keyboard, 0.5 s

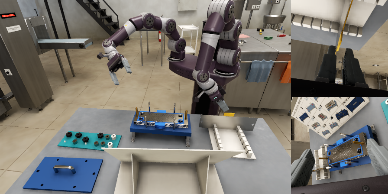R -137 353 789, 37 54 -76, -72 68 13, 93. L 381 497 685, 61 78 -9, 15 0 99, 17. Base. Camera 651, -2 52 85, 100 4 0

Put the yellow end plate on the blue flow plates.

L> d18 f34 s3
